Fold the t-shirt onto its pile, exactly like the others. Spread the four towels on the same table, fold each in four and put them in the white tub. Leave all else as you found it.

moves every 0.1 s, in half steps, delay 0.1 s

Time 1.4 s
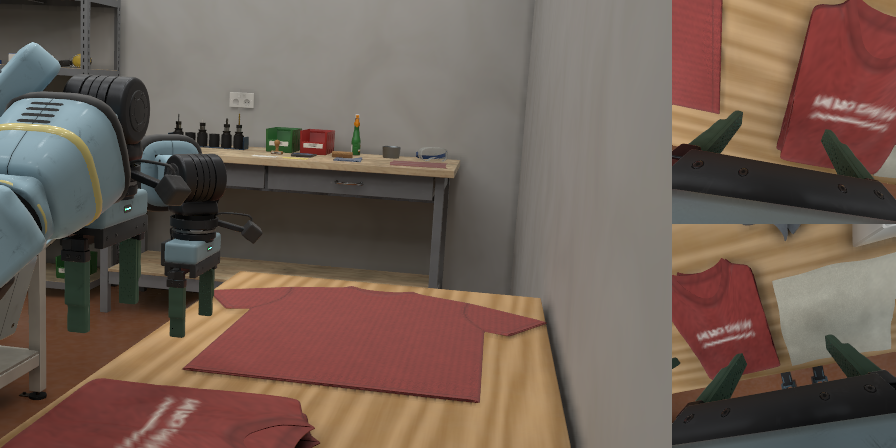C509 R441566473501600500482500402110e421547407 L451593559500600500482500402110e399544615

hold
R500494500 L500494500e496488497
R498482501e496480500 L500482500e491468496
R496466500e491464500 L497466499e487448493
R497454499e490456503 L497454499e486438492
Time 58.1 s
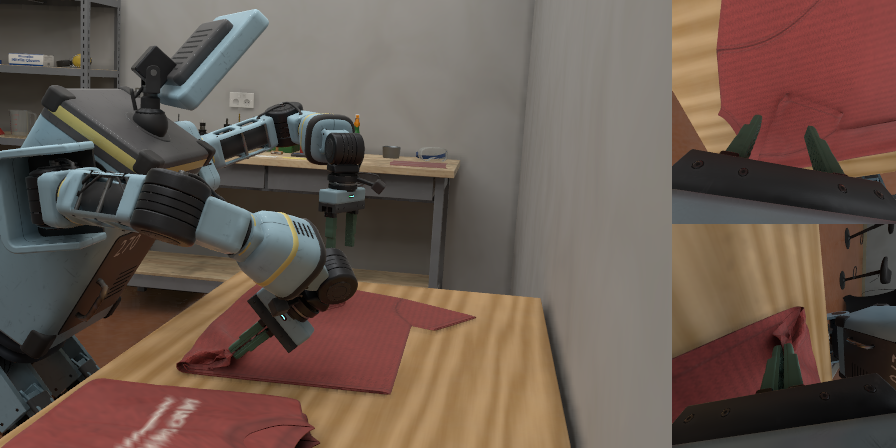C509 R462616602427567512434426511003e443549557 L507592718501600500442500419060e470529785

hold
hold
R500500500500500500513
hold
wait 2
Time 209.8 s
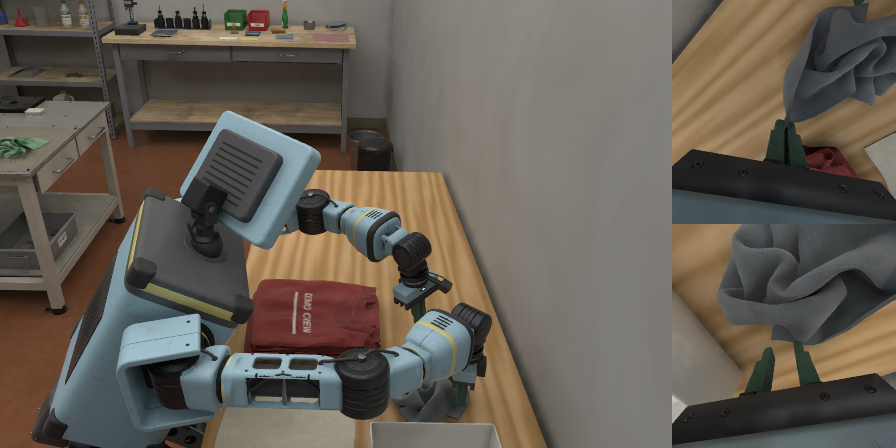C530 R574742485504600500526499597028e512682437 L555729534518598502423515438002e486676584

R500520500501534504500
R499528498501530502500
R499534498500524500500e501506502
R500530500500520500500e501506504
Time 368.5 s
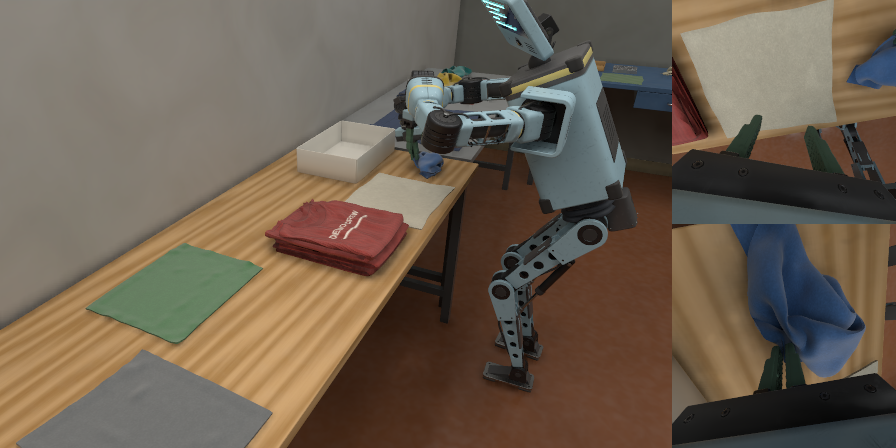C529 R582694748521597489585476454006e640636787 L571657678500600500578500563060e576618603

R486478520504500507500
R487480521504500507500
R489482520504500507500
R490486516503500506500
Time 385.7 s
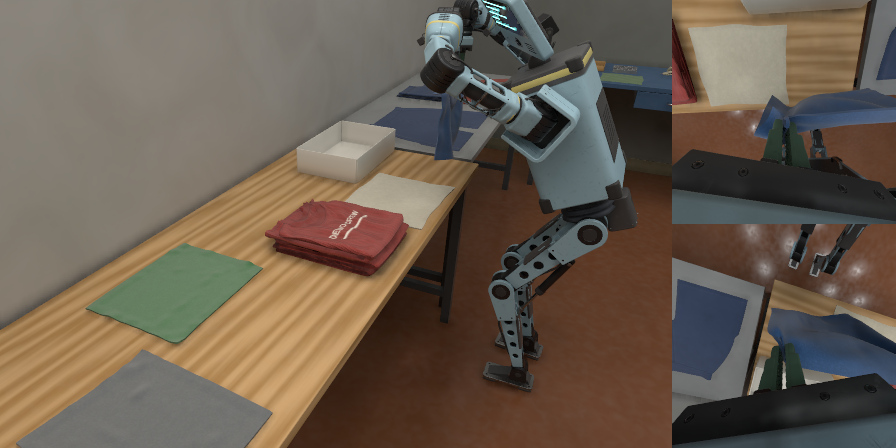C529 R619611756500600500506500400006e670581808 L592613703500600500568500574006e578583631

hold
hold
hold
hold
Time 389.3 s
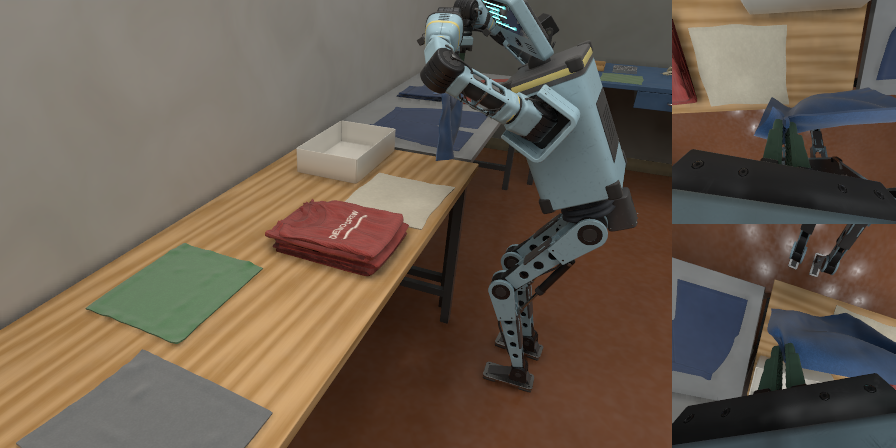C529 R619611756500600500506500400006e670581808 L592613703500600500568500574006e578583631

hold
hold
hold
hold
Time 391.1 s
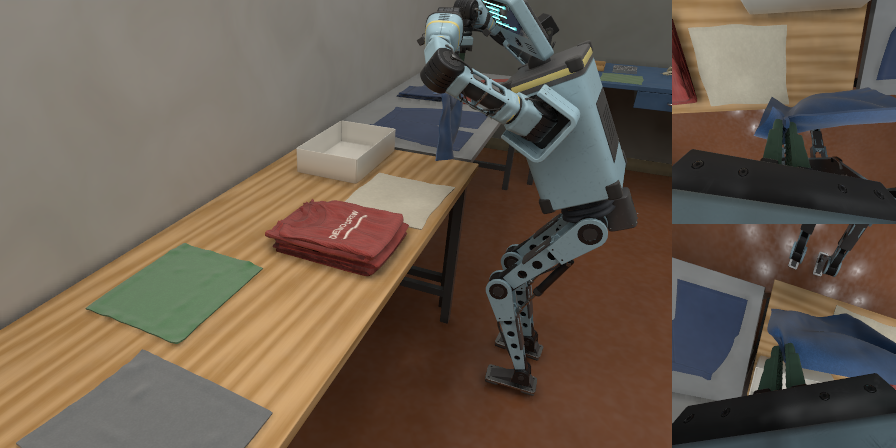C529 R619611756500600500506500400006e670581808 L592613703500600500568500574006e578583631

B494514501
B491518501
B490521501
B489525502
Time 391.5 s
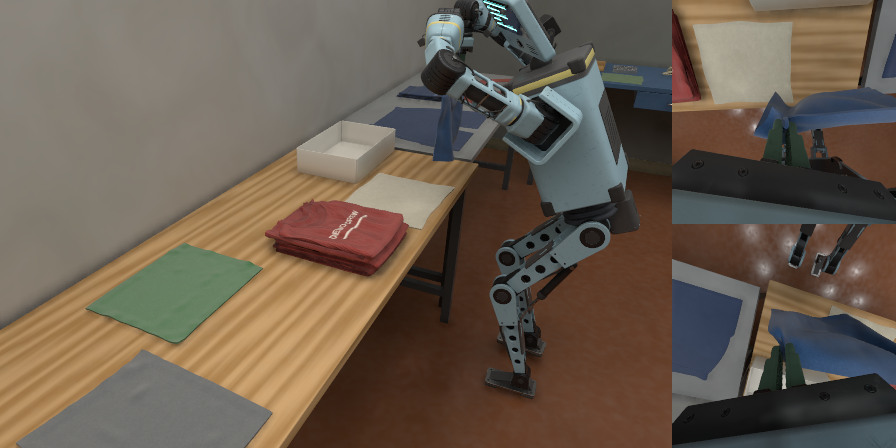C529 R618611750500600500507500400006e669581801 L592613696500600500568500574006e577583624

B487528502
B486530502
B485532502
R501500501 B484534502
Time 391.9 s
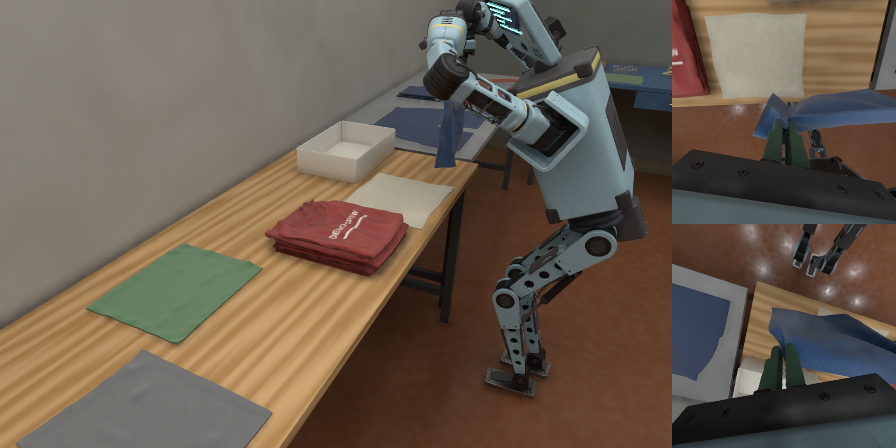C529 R617611736500600500507500400006e668581788 L591613682500600500567500574006e577583610

B483536503
B483537503
B483538503
B483537502
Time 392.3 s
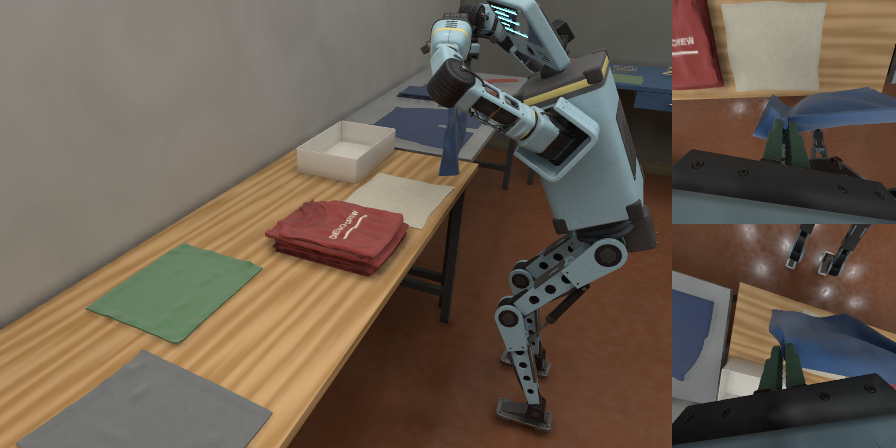C529 R616611718500600500508500400006e666581770 L590613664500600500567500575006e577583592

B483536502
B483535502
B484534502
B485532502
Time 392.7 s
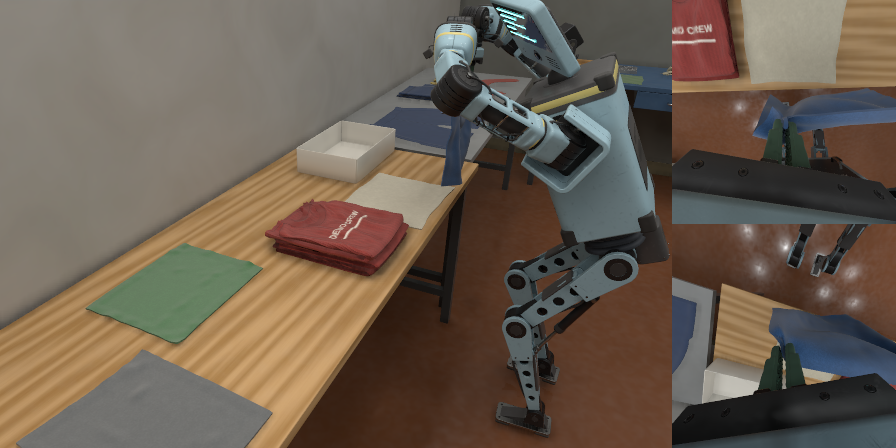C529 R614611699500600500509500400006e665581752 L589613645500600500566500575006e576583573

B486529502
B488526502
B490523502
B491520502
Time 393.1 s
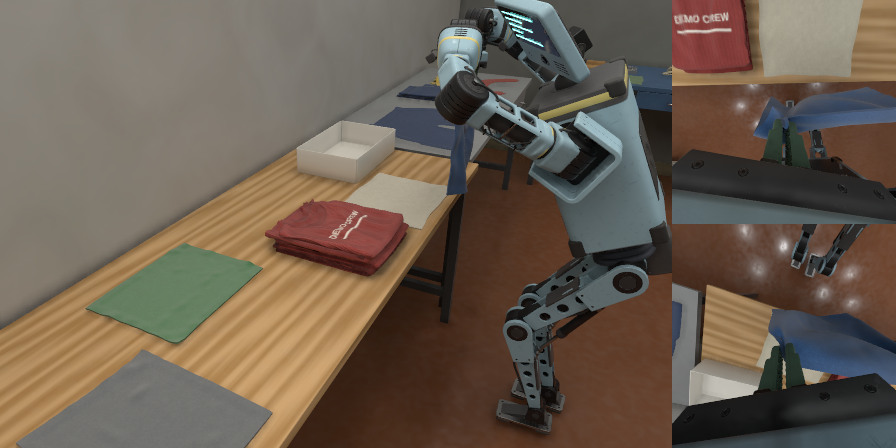C529 R614611684500600500509500400006e664581737 L589613630500600500566500575006e576583558

B492516501
B494512501
B496508500
B499504500
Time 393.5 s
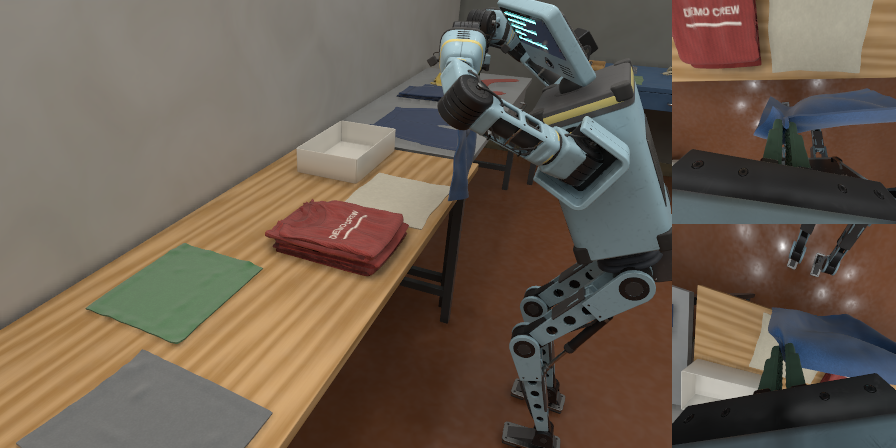C529 R613611675500600500510500400006e663581729 L589613621500600500565500576006e576583549

hold
B500502500
B500504500
B500507500
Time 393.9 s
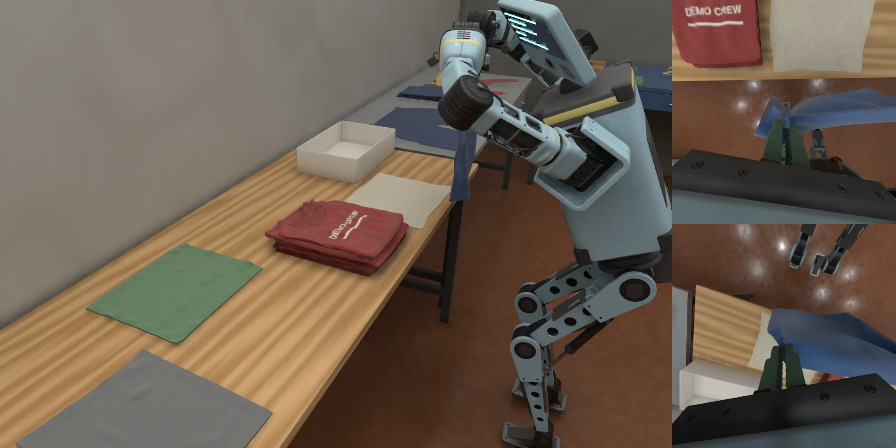C529 R613611675500600500510500400006e663581728 L588613621500600500565500576006e576583548

B500509500
B501510500
B501512500
B501514500
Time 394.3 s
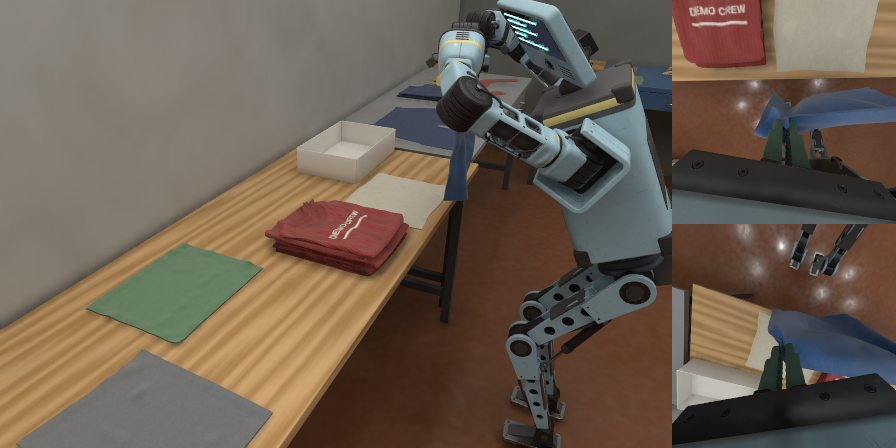C529 R611611671500600500510500400006e661581725 L587613617500600500565500576006e574583545

B501515499
B501517499
B501519500
B501521500
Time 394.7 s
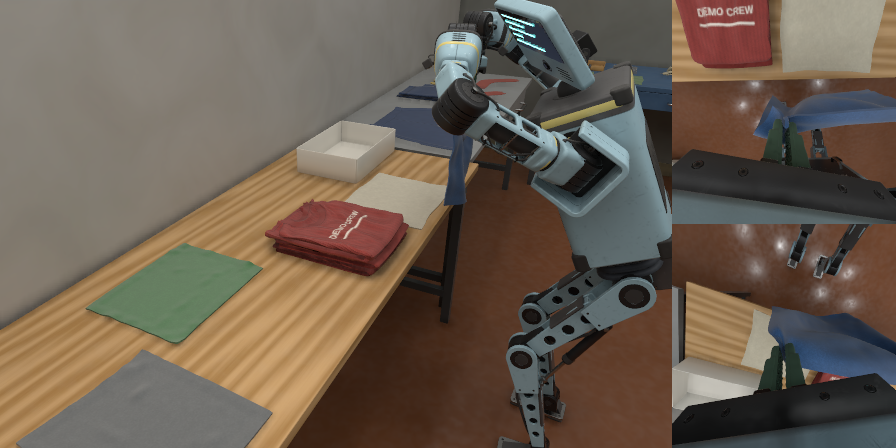C529 R608611665500600500509500400006e658581719 L583613611500600500565500576006e571583539

B502522499
B502524499
B502526500
B502527500
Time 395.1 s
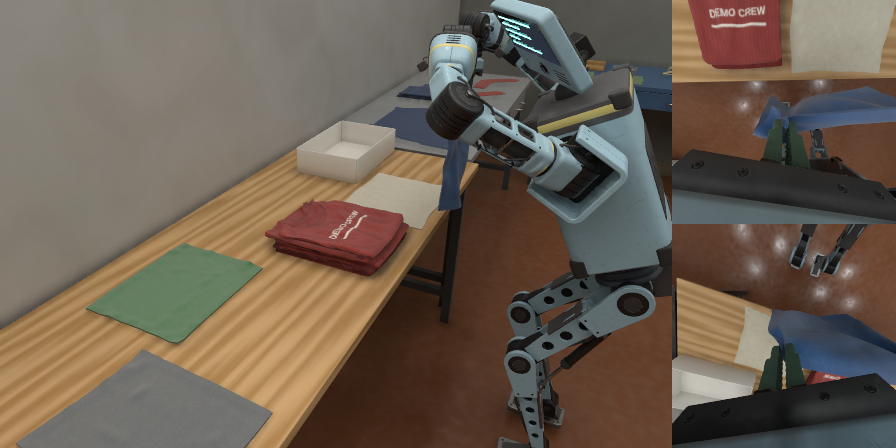C529 R603611657500600500509500400006e653581710 L578613603500600500566500576006e566583531

B502528499
B502529499
B502531499
B502532499
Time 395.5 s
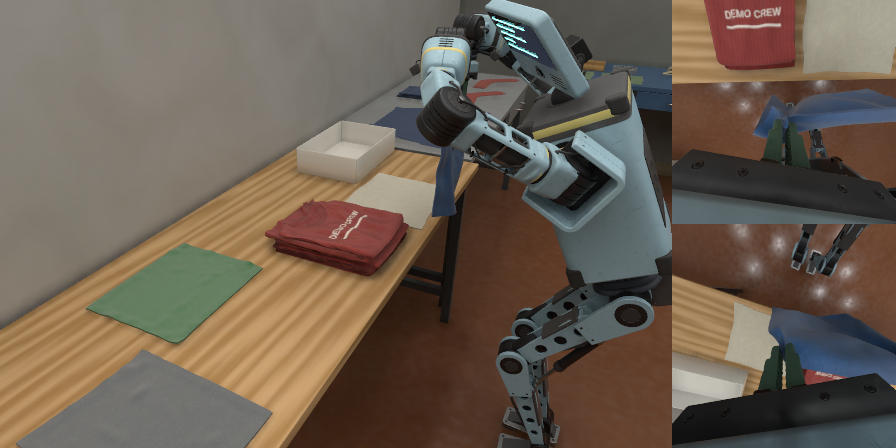C529 R597611646500600500509500400006e647581700 L572613592500600500566500575006e559583520

B502533500
B502535500
B502536499
B502536499
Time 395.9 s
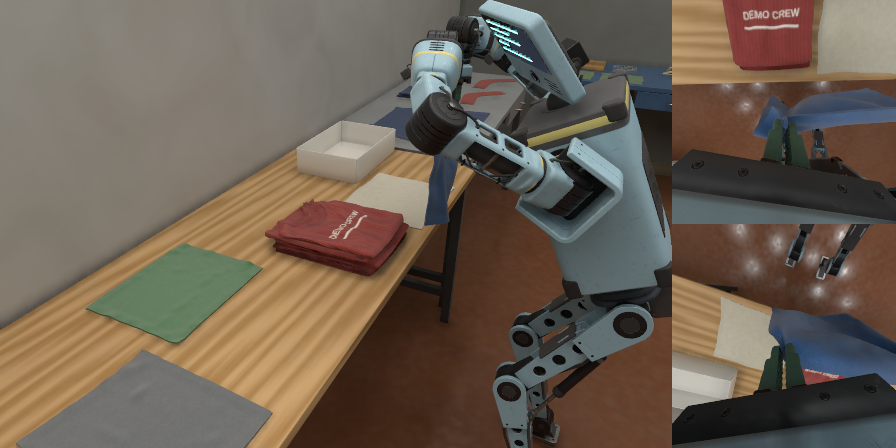C529 R589611634500600500509500400006e639581687 L565613580500600500566500575006e552583507

B503536499
B503537499
B503538499
B502539499
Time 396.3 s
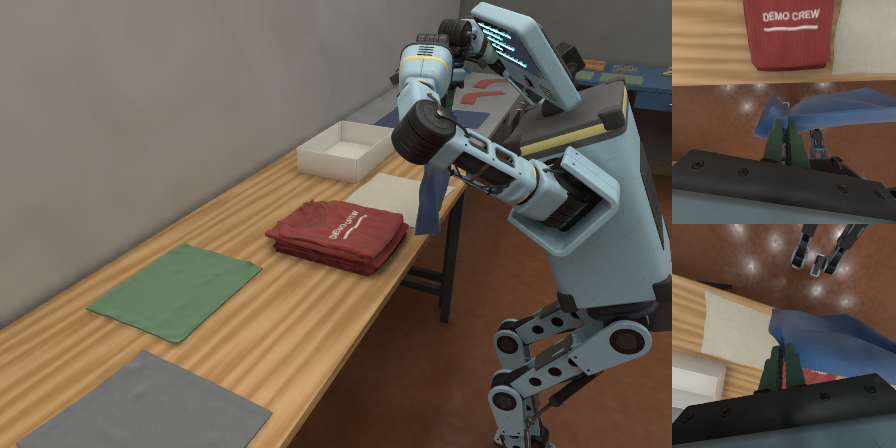C529 R581611620500600500509500400006e632581673 L556613566500600500566500575006e543583494

B502539499
B503539500
B503540500
B503540499
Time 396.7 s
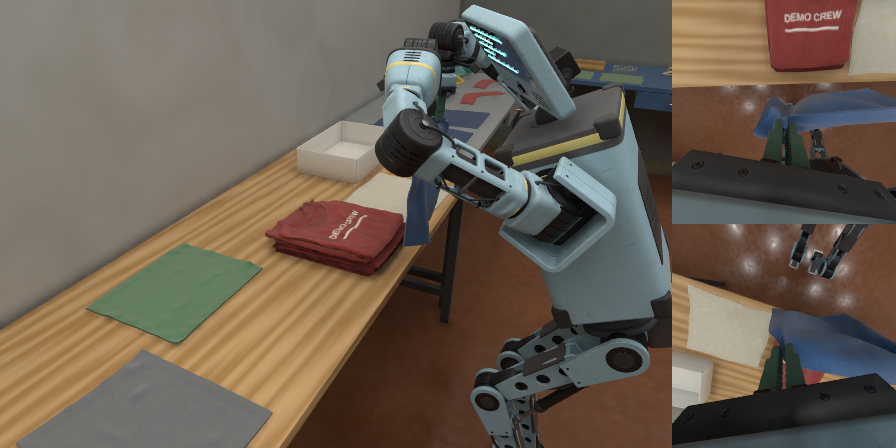C529 R573611605500600500509500400006e623581658 L548613551500600500566500575006e534583479

B503540499
B503540499
B502540499
B502539499
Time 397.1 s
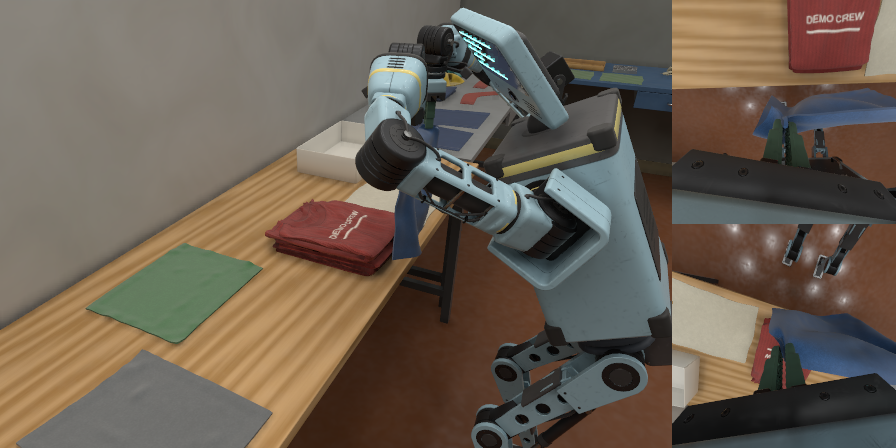C529 R563611590500600500508500400006e614581642 L538613536500600500566500575006e525583464

B503539499
B503539499
B503538499
B502537499
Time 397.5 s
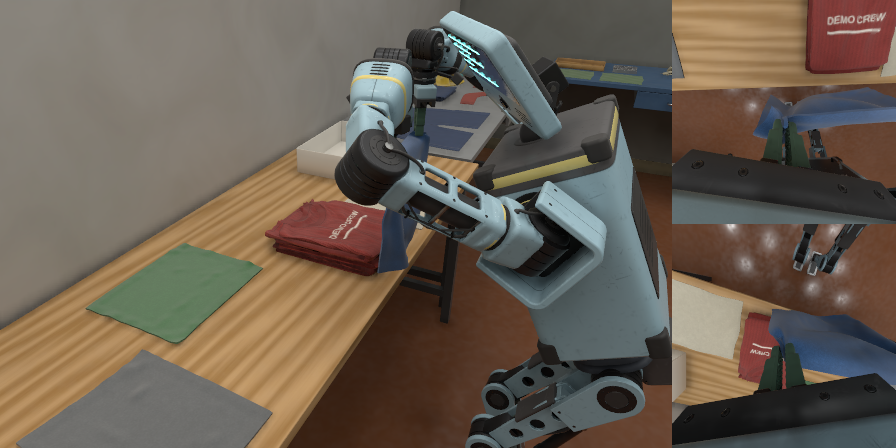C529 R555611575500600500508500400006e605581627 L529613521500600500567500575006e516583449

B502537499
B502536500
B503535500
B503534499
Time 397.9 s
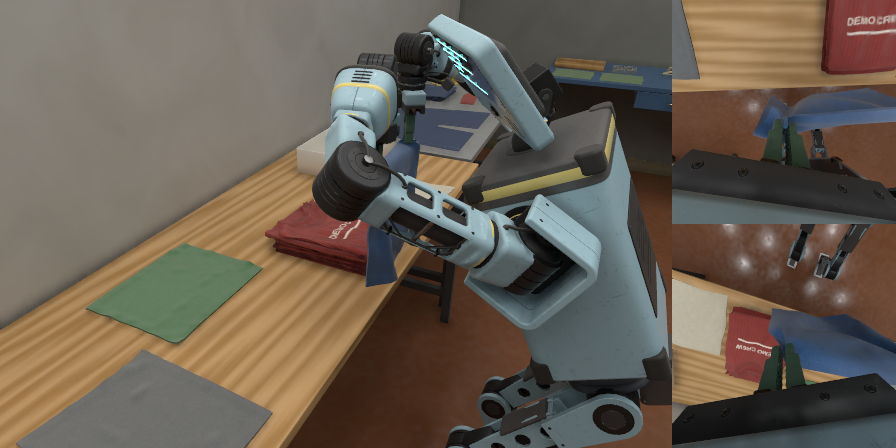C529 R546611561500600500508500400006e597581613 L521613507500600500567500574006e507583435

B502533499
B502532499
B502531499
B502530499
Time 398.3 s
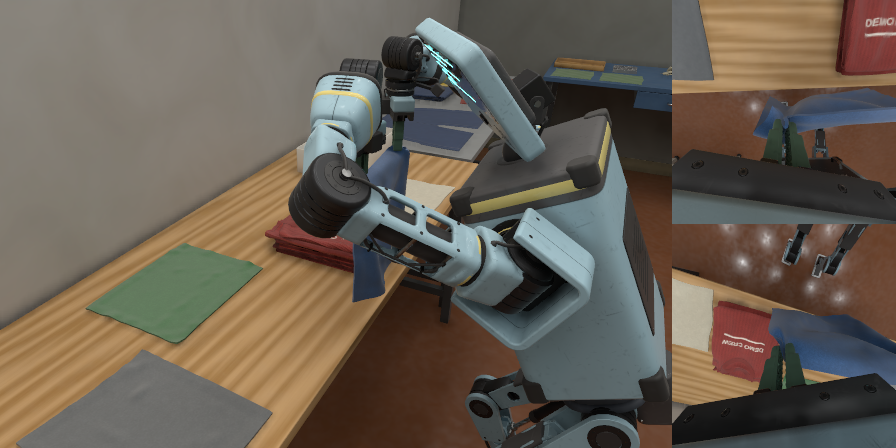C529 R539611548500600500508500400006e590581601 L513613495500600500567500574006e499583423

B502529500
B502527500
B502525500
B501524499
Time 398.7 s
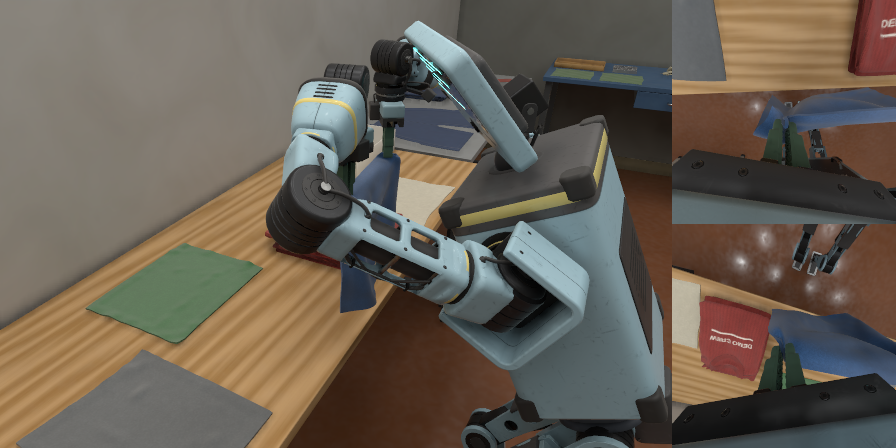C529 R532611537500600500507500400006e583581590 L506613484500600500567500574006e493583412

B501522499
B501520499
B502519500
B501517500
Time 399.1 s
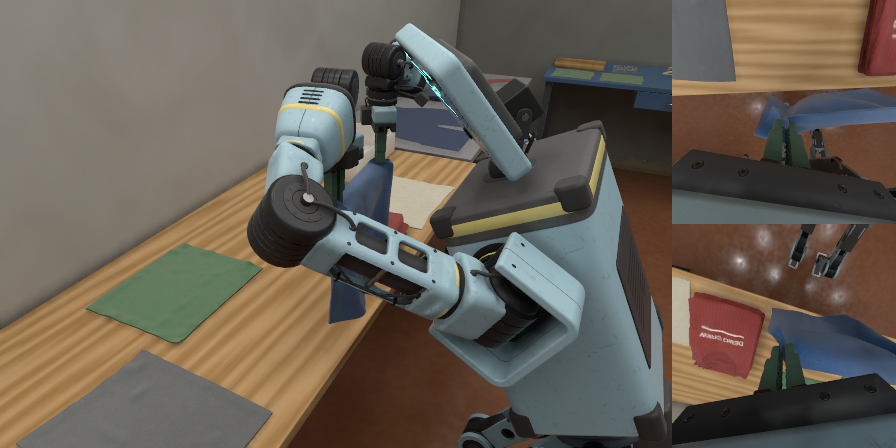C529 R527611529500600500507500400006e578581581 L501613475500600500567500574006e487583404

B501515500
B501514500
B501512500
B501510499
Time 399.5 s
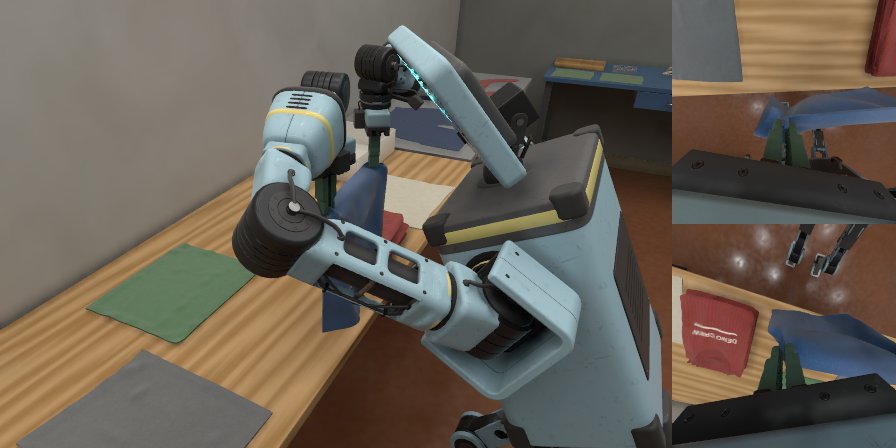C529 R524611523500600500507500400006e575581575 L498613470500600500567500574006e484583398

B500508499
B500506500
B500504500
hold
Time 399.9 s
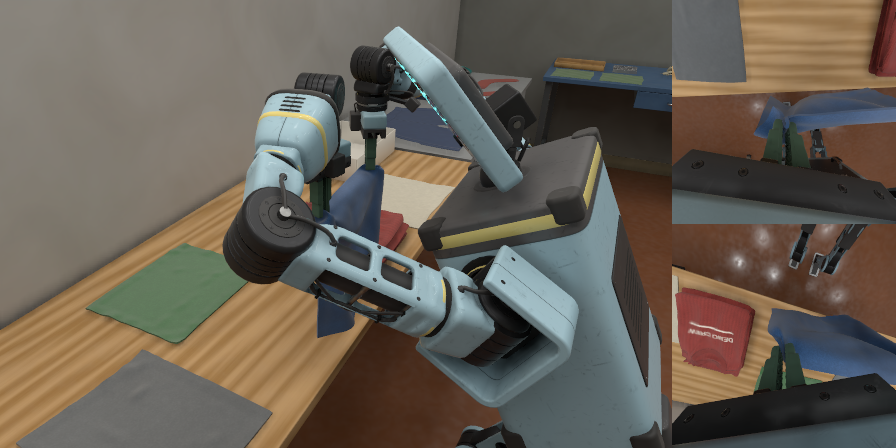C529 R522611520500600500507500400006e573581572 L496613467500600500567500574006e482583395

hold
hold
hold
hold
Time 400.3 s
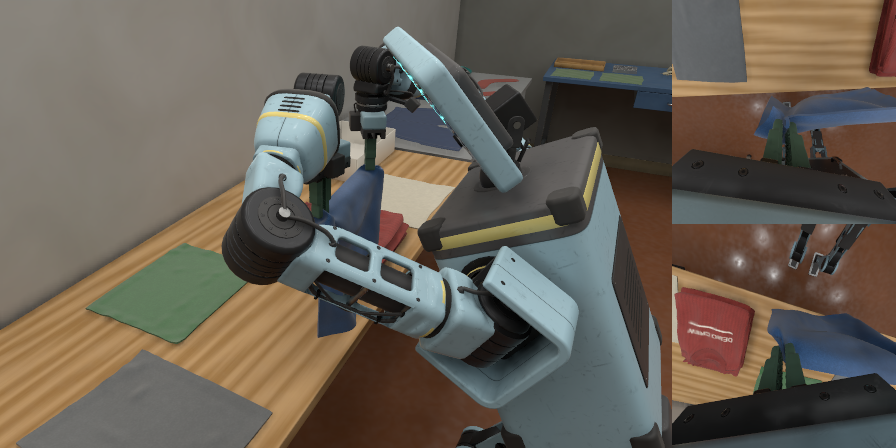C529 R522611520500600500507500400006e573581572 L496613466500600500567500574006e481583394

R500500500 L500500500
R500500500 L500500500
hold
hold
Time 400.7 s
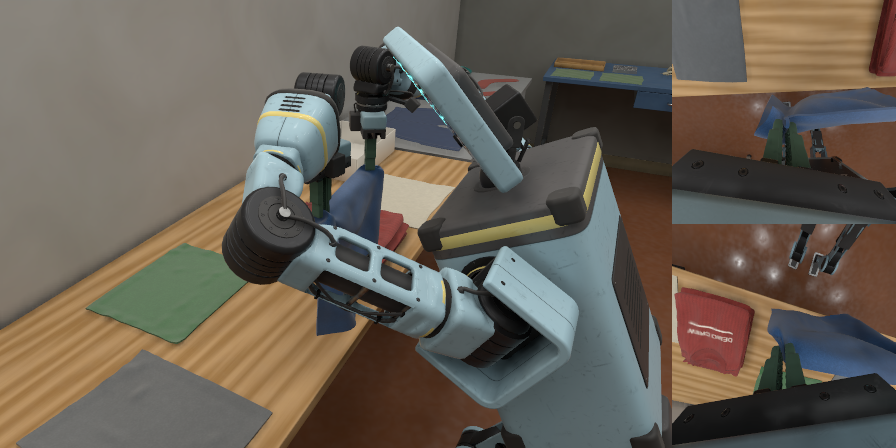C529 R522611520500600500507500400006e573581572 L496613466500600500567500574006e482583395

hold
hold
hold
hold
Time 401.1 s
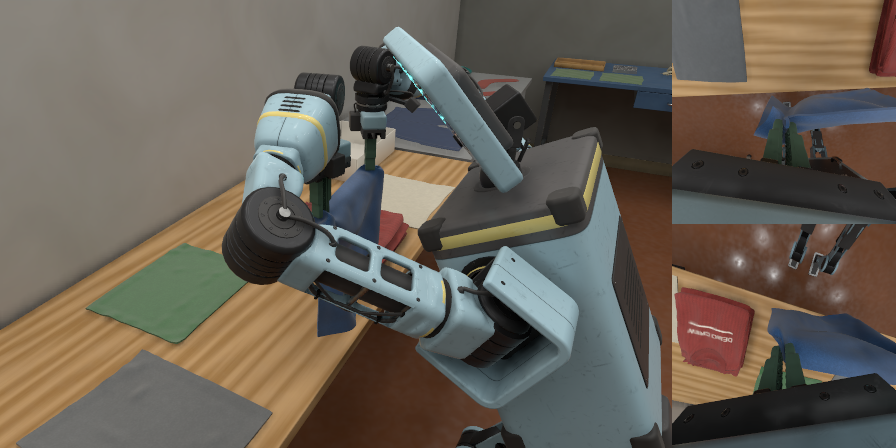C529 R522611520500600500507500400006e573581572 L496613466500600500567500574006e481583395

hold
hold
hold
hold
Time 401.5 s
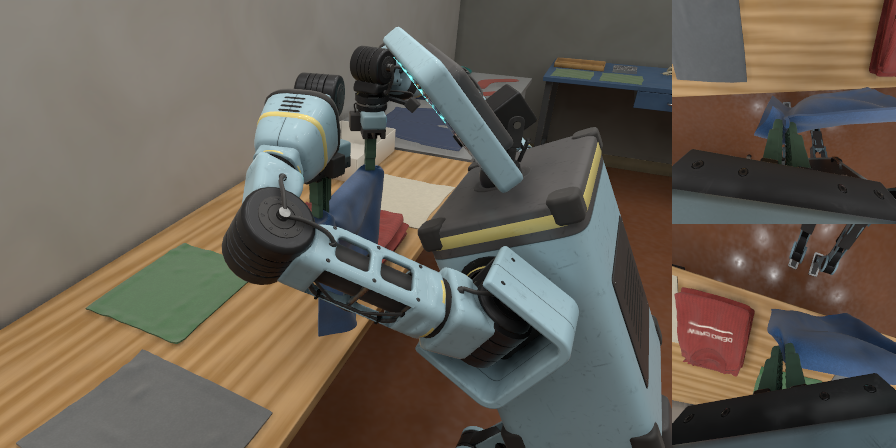C529 R522611520500600500507500400006e573581572 L496613466500600500567500574006e481583395

hold
hold
hold
hold
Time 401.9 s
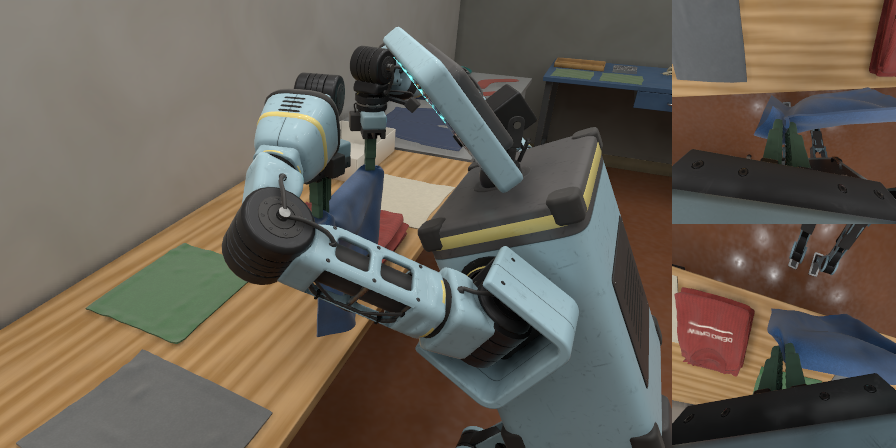C529 R522611520500600500507500400006e573581572 L496613466500600500567500574006e481583395

hold
hold
R499514499 L499514499
R497530494 L499528496
R496542493 L494540494
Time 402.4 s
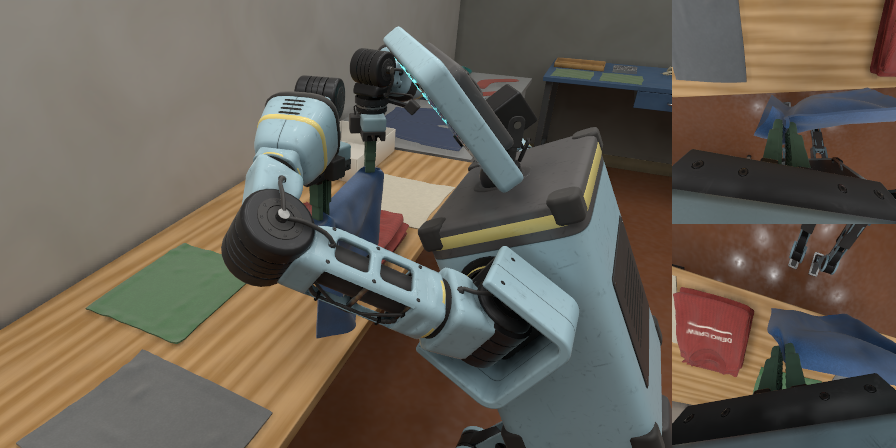C529 R521613519500600500507500400006e573582572 L496615466500600500567500574006e481584394

R496548493500502500500 L491548494
R493556493 L491554497
R491558494 L491556497500502500500
R490558496 L487556499
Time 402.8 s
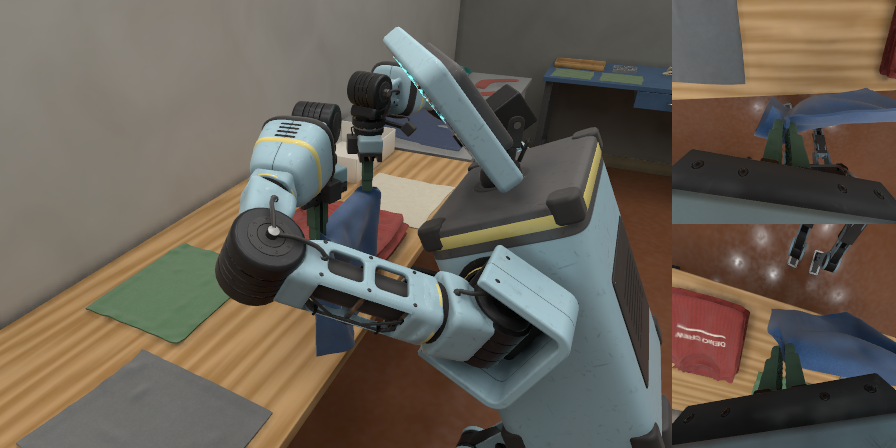C529 R520624518500600500506500400006e571586573 L494626465500600500567500574006e479589392

R489556500501502501500 L484554502e493522490
R480554506 L477552506501500501500
R472550509501500504500e490518501 L469550509501500504500
R463550512501500504500 L465550510501500504500
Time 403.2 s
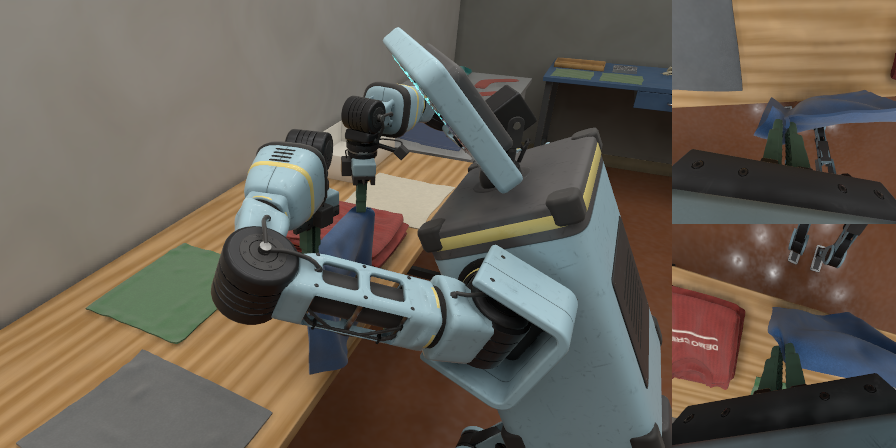C529 R516637518499600501506501400006e568593574 L490638466499600501568500573006e477595391

R462550513503500503500 L463548514503500503500
R462548516503500503500 L462548516501500504500
R463546517501500504500 L462546516503500506500
R465546519501500504500 L463544517503500506500
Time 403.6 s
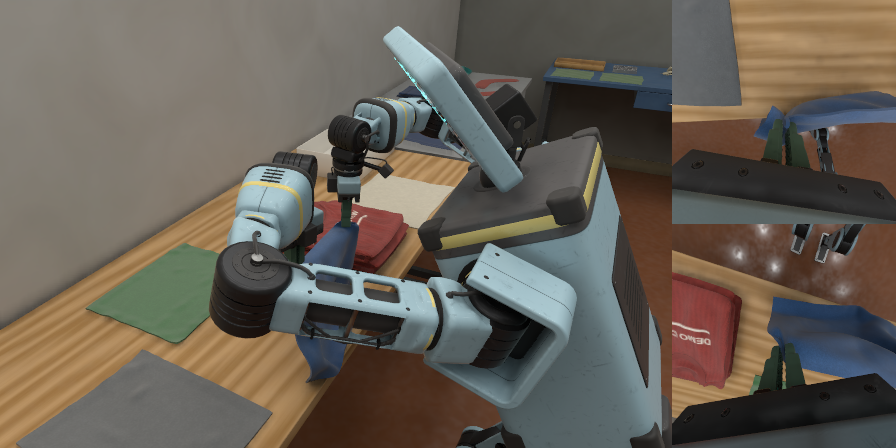C529 R508648521497600502506502400006e565597574 L481649469496600502568501573006e475601391

R463544520503502506500 L462544519
R461544520503502506500 L461544520501500504500
R461544520501500504500 L461542520503500506500
R461544520501500504500 L461542520503500506500
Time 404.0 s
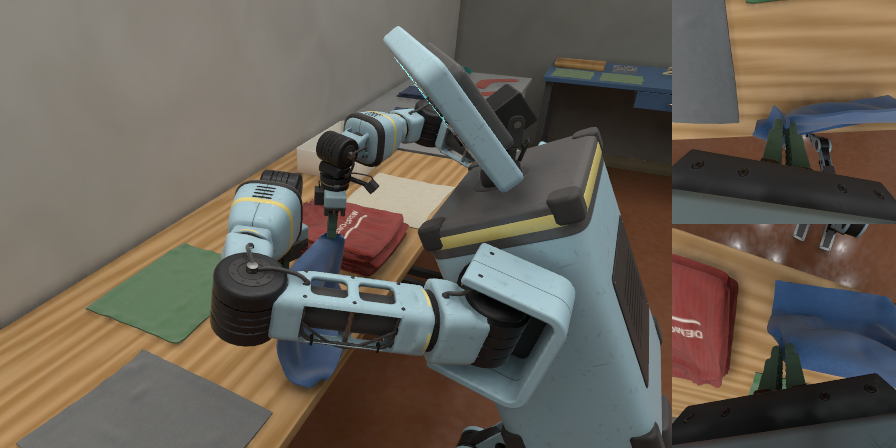C529 R499658526493600503505504400006e562603574 L473659474493600503568502573006e474607394

R462542521503500506500 L461544520e497514514
R462542521504500504500 L461544520501500504500e497514520
R461544520 L461542520499500504500
R462544519504502501500 L462544519499500504500
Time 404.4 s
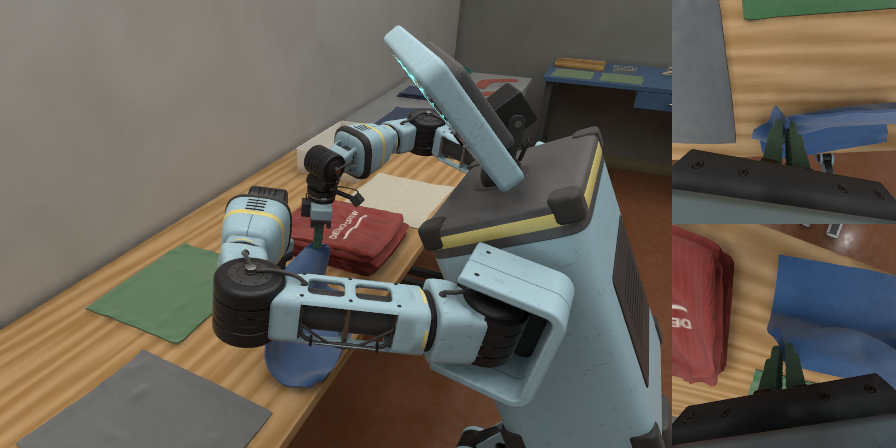C529 R491667530491599505506506400006e559608572 L464669478490599504568503573006e473610398

R461542520 L459542519
R462542519504500501500 L459542519499500504500
R462544521 L459542519
R461542520504500501500 L461540520499500504500
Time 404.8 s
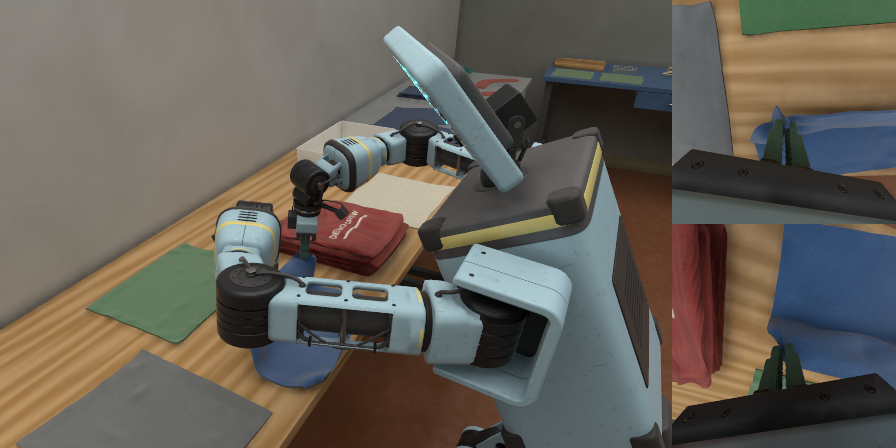C529 R482677534491599507505508400006e554614569 L455678483488599503568506573006e472616403

R459542521506500500500 L461542520499498504500
R459540521 L458540520497498503500
R458538520504500501500 L458540520497500503500
R459538521504500499500 L459538521496500501500e507516547
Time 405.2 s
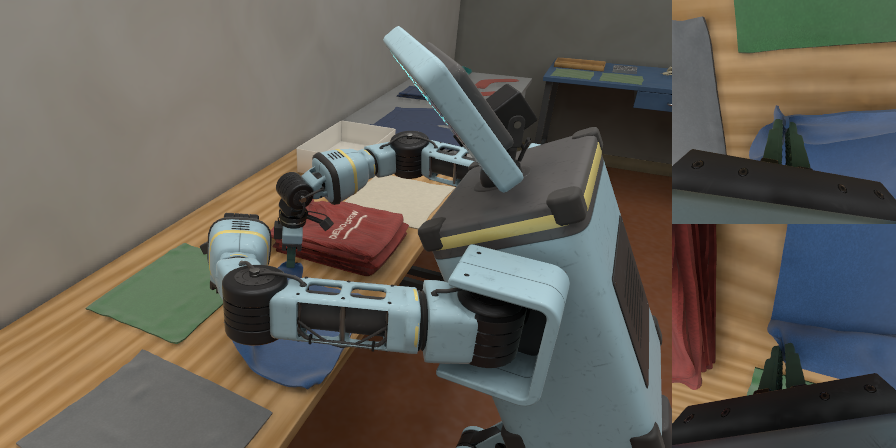C529 R473686539491599510505510401006e549620563 L446687487487599501567508574006e473621411

R459538521504502496500 L459536519494500500500
R462534519504502493500 L459532519493500499500
R466528517503500494500 L463530517493500499500
R472522514503500497500 L472522514494500500500
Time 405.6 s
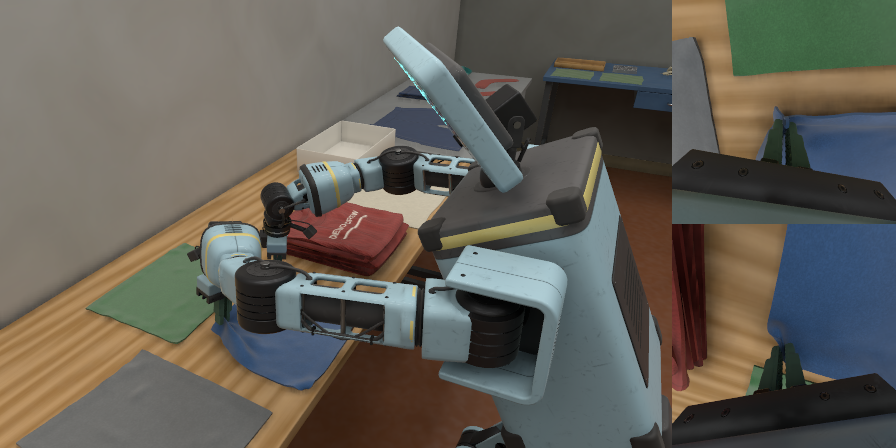C529 R464694543495599512505512401006e542626553 L438695492488599497567511573006e475626422

R480514511503500497500 L482514510
R492508506 L490506504
R497502500 L497502500499500501500
L499500499
